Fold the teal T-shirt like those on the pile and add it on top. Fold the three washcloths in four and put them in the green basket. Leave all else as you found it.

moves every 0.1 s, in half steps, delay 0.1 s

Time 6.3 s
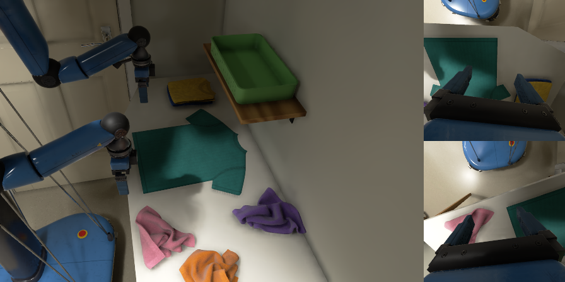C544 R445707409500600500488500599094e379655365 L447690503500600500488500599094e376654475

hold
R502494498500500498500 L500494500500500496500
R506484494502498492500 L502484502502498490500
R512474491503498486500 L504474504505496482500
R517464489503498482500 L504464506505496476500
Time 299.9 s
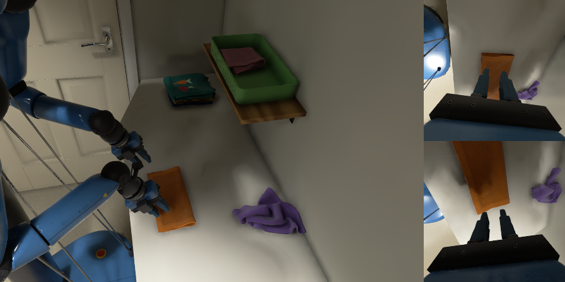C544 R477718389546588513584452524026e400662319 L456718439546588513584452523026e352658455

hold
R502498504496496500500 L504498506
R504498508494488502504 L508496510498498498500
R505498514490480504500 L509494514496498498500
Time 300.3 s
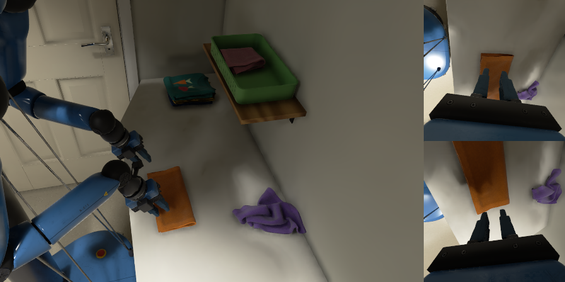C544 R477717390545588513583453529026e401662320 L456717440547587512584451524026e352658454

R505498518488476505506 L511492521494500496500
R505498520488474505500 L511492523494500496500
R505498518486474505503 L511492523494498496500
R503498518486474505500 L511492521494498496500
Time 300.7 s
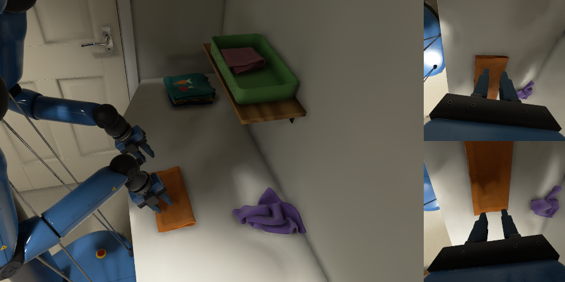C544 R478717394539591512578460549035e404664325 L459715445549586509582450527026e351658448

R505496518486474505500 L511492521496500496500
R505498518486474505500 L511492523496500496500
R505500518488474505505 L511490523494498496500
R505500518488474505500 L511490521494498494500
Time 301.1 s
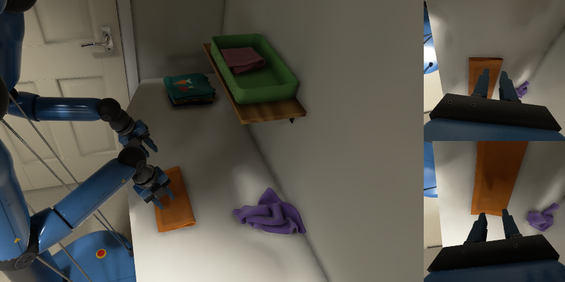C544 R479717398533594510567469567040e409665331 L461714449552585506581449530026e351658442

R503502518488474505500 L511490521494500494500
R503504520490474506500 L509492520494500496500
R503506520492474506503 L509492516494500498500
R501508520492472506500 L507492514492500498500
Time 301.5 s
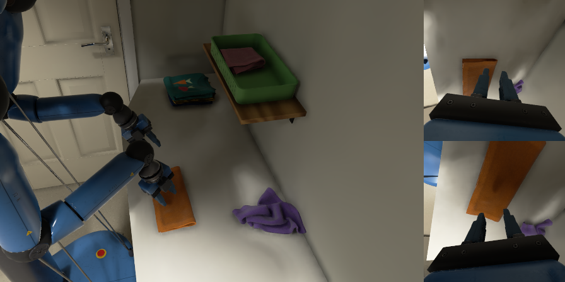C544 R480718403527596508553478582043e413666336 L463712454555583502579447532026e353659437

R501510518492472508500 L507492516492502496500
R501512518492472508500 L507492516492502496500
R501512518494472508504 L507492514492500496500
R501512520494472508500 L507492514492500496500
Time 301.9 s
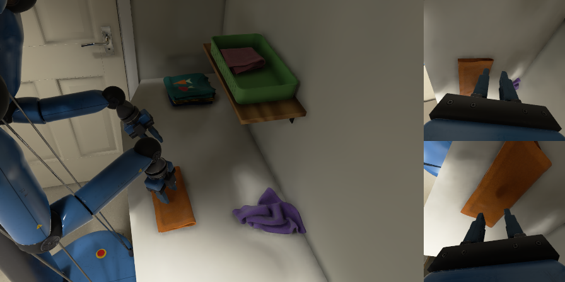C544 R480720407520598508534486593047e417666341 L465710457558581496577447535026e356660433

R501512518492472506500 L507492516492502496500
R501512520492472506500 L507492516492502498500
R501512518494472508503 L507492514492500498500
R501512518494472508500 L507492514492500496500
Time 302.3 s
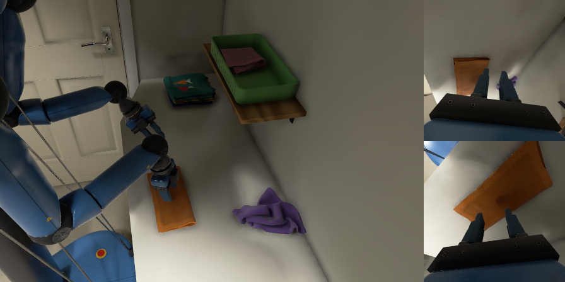C544 R480724412513599505511493599050e422666346 L467708461560579490576447538026e360661430

R499514516492472508500 L507492514492502496500
R499514516492474508500 L507490516490502496500
R501516516494474508500 L507490516490502498500
R499524520496472508500 L509490518486504497500
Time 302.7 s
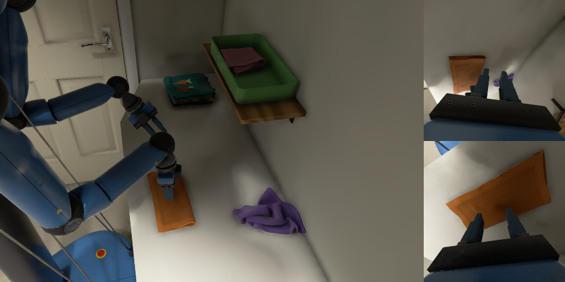C544 R480727415507600502493499600050e426665352 L468706464562577484575448540026e365662429

R499532522496472508503 L511490523482508497500
R499536520496474508500 L513488523482508497500
R499538516498478506500 L511490521482508499500
R500536508500488504500 L509492516484506499500
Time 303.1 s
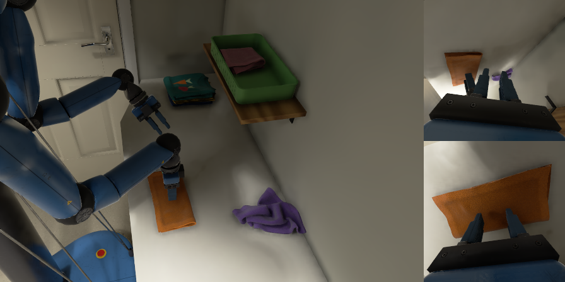C544 R480735419501600500473501596053e431663357 L471704469562572470577452543026e375664433

R498530502 L505492512490502500500
R498516500 L502496506496500502500
L500498500
R500500498500500500497
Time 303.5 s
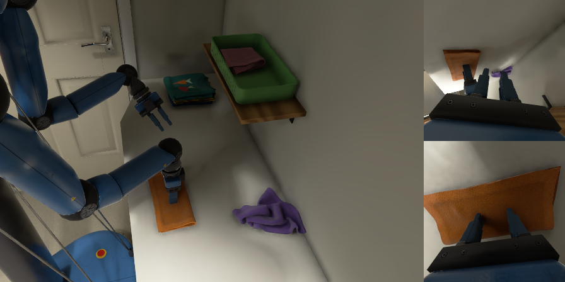C544 R480739420500600500472500596053e431663359 L472703470562571466577454544026e378665435

hold
R500500500
hold
hold
hold
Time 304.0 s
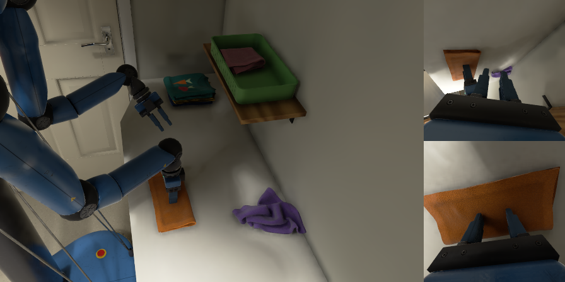C544 R480739419500600500472500596050e431663359 L472703470561571466577454544026e378665435

R500502500
R500504500500500500503
hold
R500502500500500500495
R500504500
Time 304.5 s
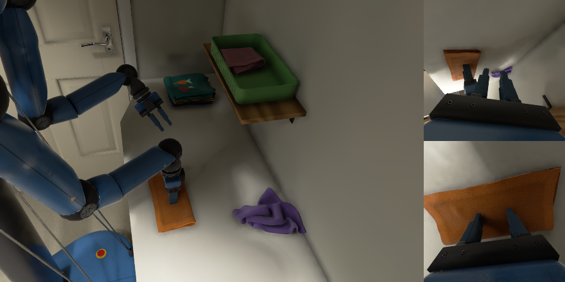C544 R480739419500600500472500596053e432663359 L472703470562571466577454544026e378665435

hold
hold
R500504500500500500490
hold
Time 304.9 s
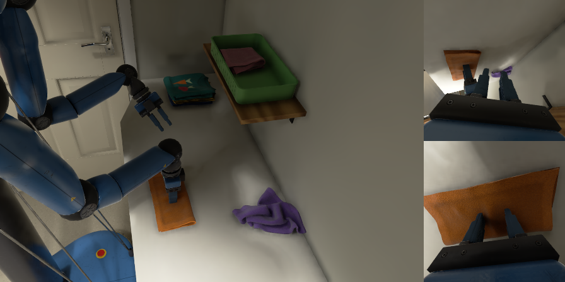C544 R480740419500600500472500596043e432663359 L472703470562571466577454544026e378665435

R498504500500500500495
hold
R500504498
hold
R498504498500500500493
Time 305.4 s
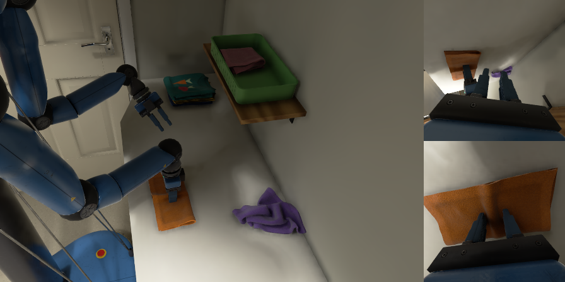C544 R480740420500600500472500596032e432663359 L472703470562571466577454544026e378665435

hold
hold
hold
R500504500500500500494
hold
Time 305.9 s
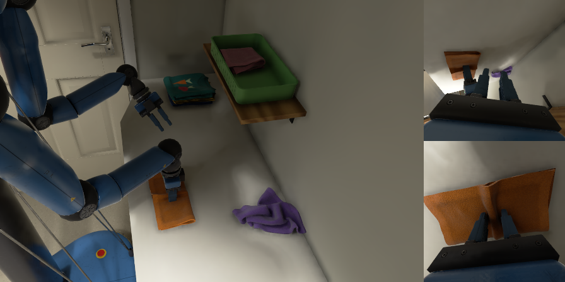C544 R480740420501600500472500596026e431663359 L472703470562571466577454544026e378665435

R500506498
hold
R500504498498500500492
hold
R500504500500500500500
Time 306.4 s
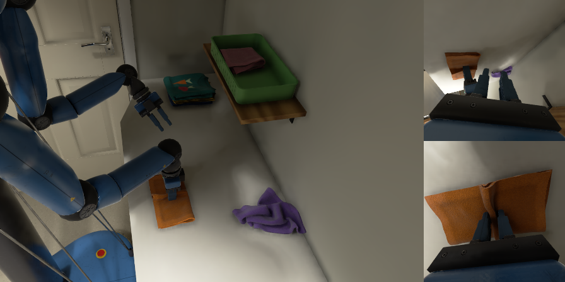C544 R480740419501600500472501596019e432663359 L472703470562571466577454544026e378665435

hold
R500504498500500500493
hold
R498506500
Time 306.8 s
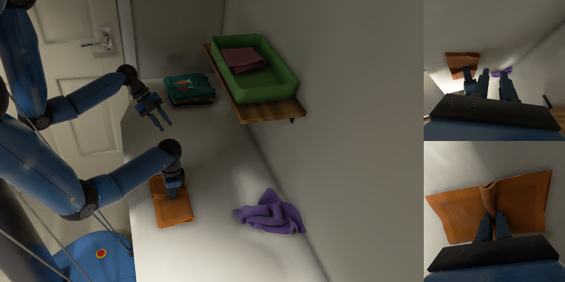C544 R480740419501600500472500596014e431663359 L472703470562571466577454544026e378665435

hold
R500504500500500500493
R500504500500500500493
R498504500500500500495
R498504500500500500495
R500504498500500502495
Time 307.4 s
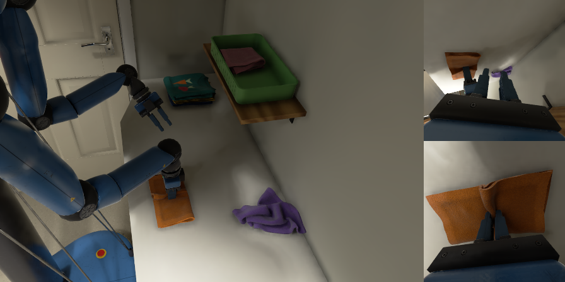C544 R480740420501600500472500596010e431663359 L472703470562571466577454544026e378665435

hold
R498506500
hold
R500504500
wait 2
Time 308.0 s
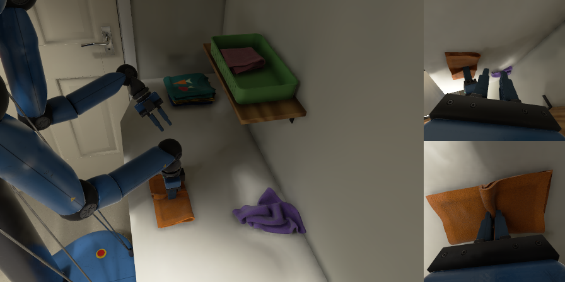C544 R480740420500600500471500596010e432663359 L472703470562571466577454544026e378665435

R498500500 L500496502
R498486500e498482500 L500482500e500482500
R500470498e500464500 L502466500e500464500
R500460500e500456500 L500458500e500456500
R500462500e500458500 L498462500e500458500
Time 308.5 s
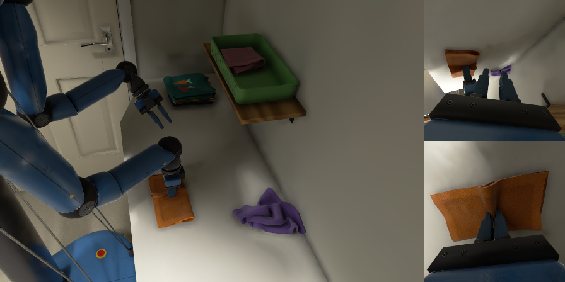C544 R480735419500600500471500596010e432657359 L472698470562571466577454544026e378659435

R500472500e500470500 L498474500e500470500
L500490500
hold
hold
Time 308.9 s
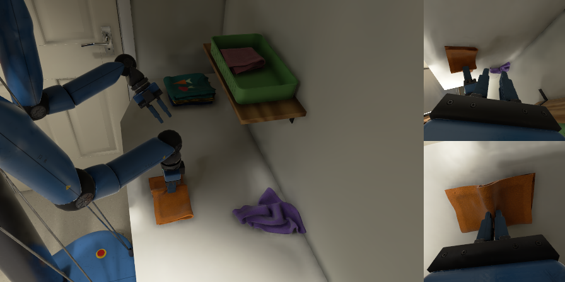C544 R480730419500600500472500596010e432653359 L472693470561571466577454544026e378655435

hold
hold
R498484500
R498468500
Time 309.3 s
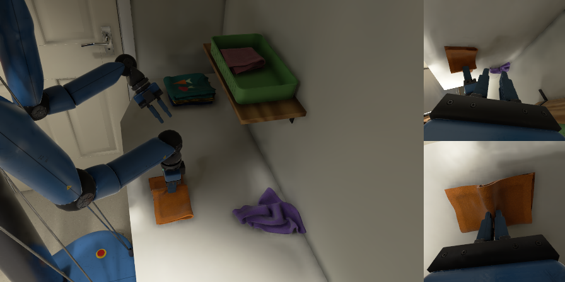C544 R480730419500600500472500596010e431653358 L472693470561571466577455544026e378655435

R500454500
R500442500
R500436500
R502436502
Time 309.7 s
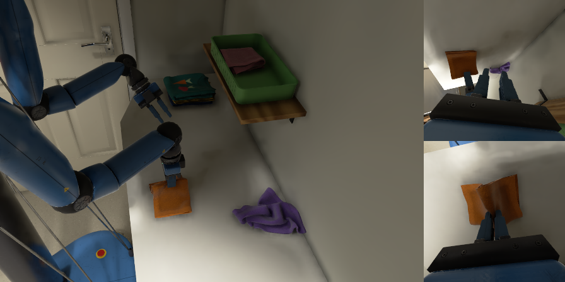C544 R480719419500600500472500596010e430654357 L472693470562571466577454544026e378655435

R506436502500500500500
R508436504504500498500
R512438507508502498500
R516438507510502498500
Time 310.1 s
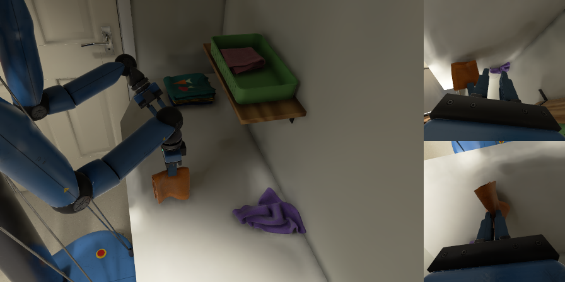C544 R481704420501600503472498596010e431653357 L472693470562571466577454544026e378655435

R518438507512500499500
R520440509512500497500
R520440509512502497500
R520442509512502499500
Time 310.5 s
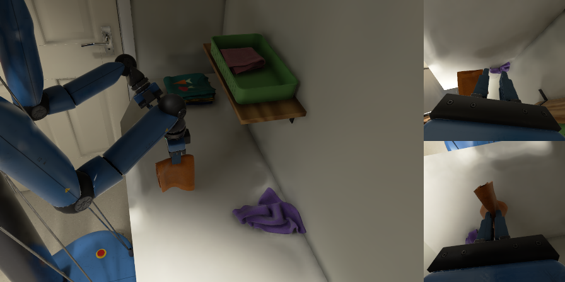C544 R486691422503599512472490595010e433653358 L472693470562571466577454544026e378655435

R516452507510502498500
R512464505508500498500
R504482502
R500494500502500500500
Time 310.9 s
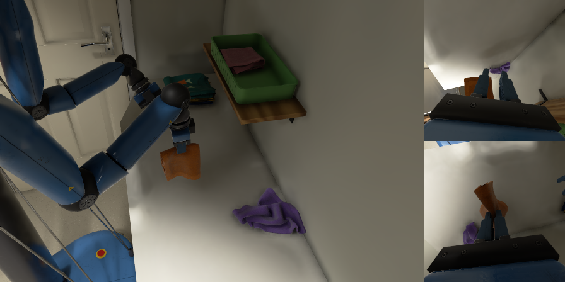C544 R489681423504598519473483595010e435652359 L472693470561571466577454544026e378655435

R500500500
hold
hold
hold
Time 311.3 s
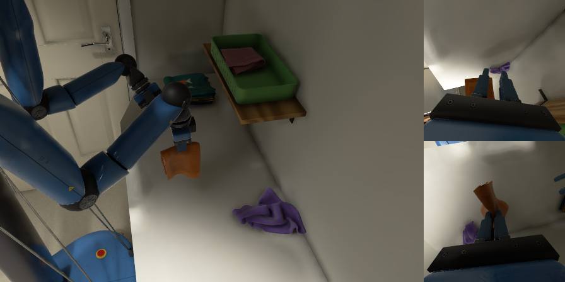C544 R489681423504598519473483595010e435652359 L472693470561571466577454544026e378655435

hold
hold
hold
hold
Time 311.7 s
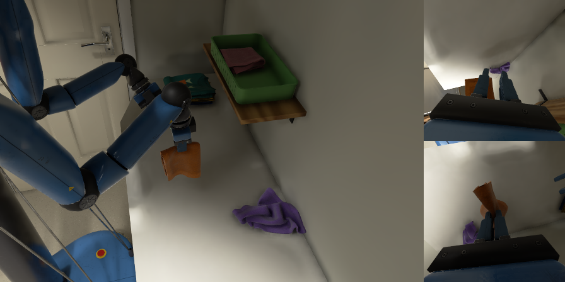C544 R489681423504598519473483595010e435652359 L472693470561571466577454544026e378655435

hold
hold
hold
hold
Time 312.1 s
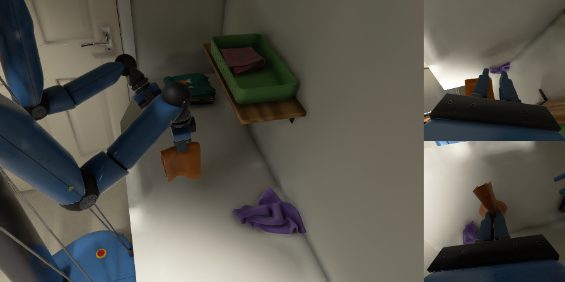C544 R489681423504598519473483595010e435652359 L472693470561571466577454544026e378655435

hold
hold
hold
hold
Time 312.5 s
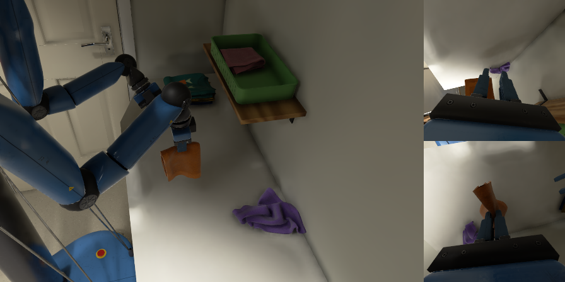C544 R489681423504598519473483595010e435652359 L472693470561571466577454544026e378655435

hold
hold
hold
hold
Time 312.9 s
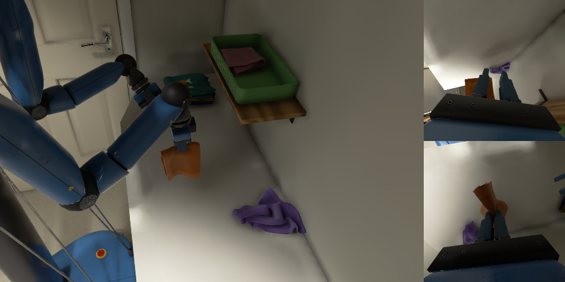C544 R489681423504598519473483595010e435652359 L472693470561571466577454544026e378655435

hold
hold
hold
hold
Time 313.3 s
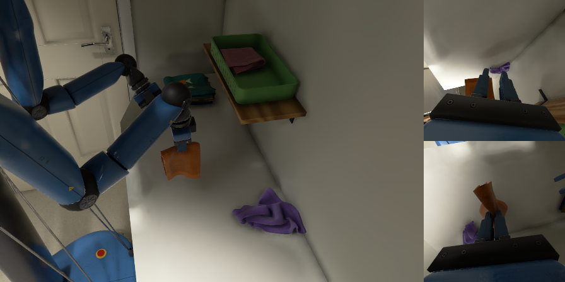C544 R489681423504598519473483595010e435652359 L472693470561571466577454544026e378655435

hold
hold
hold
hold
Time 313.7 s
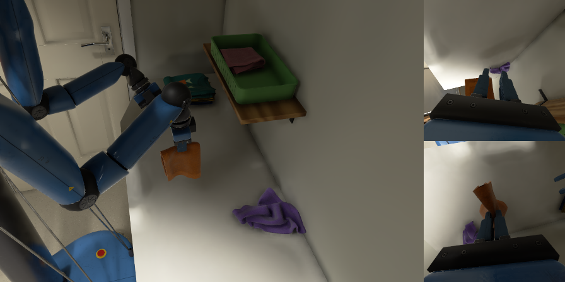C544 R489681423504598519473483595010e435652359 L472693470561571466577454544026e378655435

hold
R504484502504500500500
R510468506508500498500
R516452509512500497500
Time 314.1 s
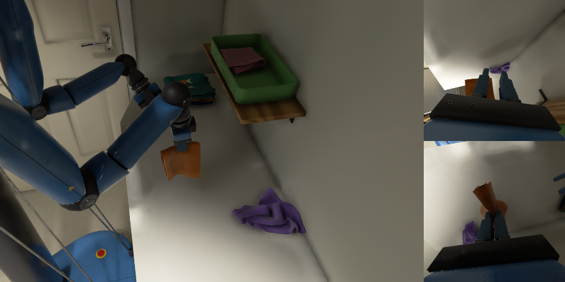C544 R489679424504598521473481594010e435652359 L472693470562571466577454544026e378655435

R520440511514500497500
R522434511516500497500
R522434511518500497500
R522434511516500497500
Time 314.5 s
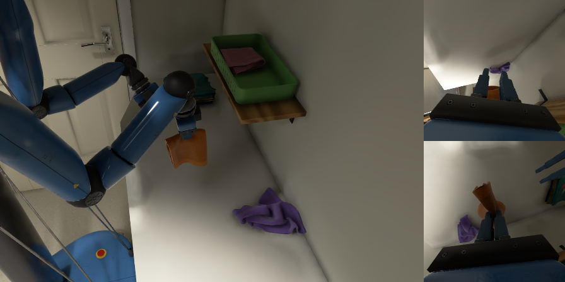C544 R494666426507595532472471592010e440651361 L472693470562571466577454544026e378655435

R521432513516500497500
R521432515516500495500
R521434515514502495500
R519434515514502495500
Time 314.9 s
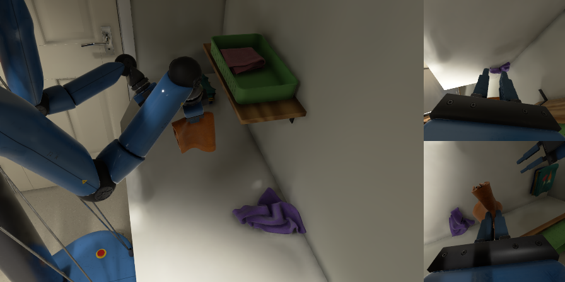C544 R498651429510590543471461587010e446648364 L472693470562571466577454544026e378655435

R519434513514500493500
R519432515514500493500
R519432515514502493500
R519432515514502493500
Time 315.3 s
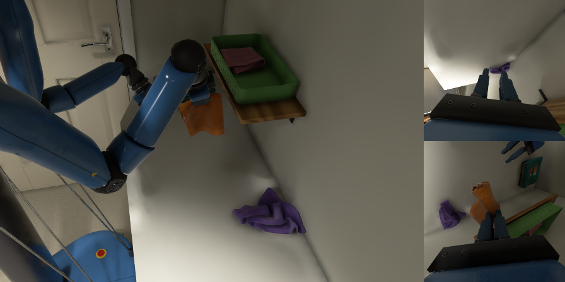C544 R503634433516583553469453583009e452644368 L472693470562571466577454544026e378655435

R517432515514500493500
R513432517514500493500
R511432519512502493500
R511430519512502491500
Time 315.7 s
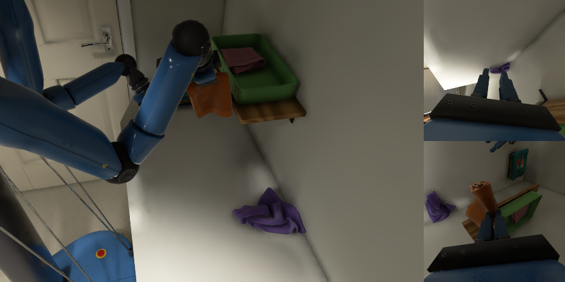C544 R507619436521576561467446578009e458639372 L472693470561571466577454544026e378655435

R513434521512500493500
R521442525510498498500
R533452532508498504500
R542466536506496508500
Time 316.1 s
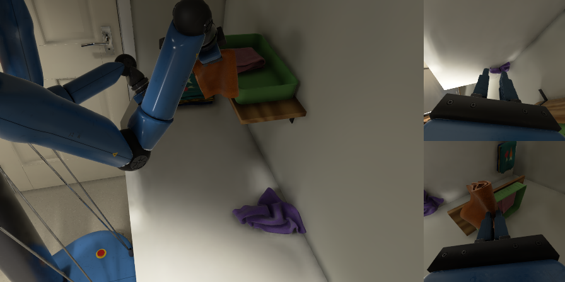C544 R511607441522571566465442574009e466632377 L472693470562571466577454544026e378655435

R546478540501496512500
R546488544501494514500
R544492546501494514500
R542496548499496514500
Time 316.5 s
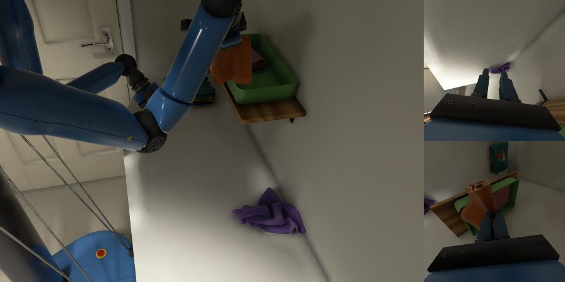C544 R521603451512572568468438572009e474622382 L472693470561571466577454544026e378655435

R542500550499496514500
R538502552499494514500
R536504554499496514500
R533508558499496512500
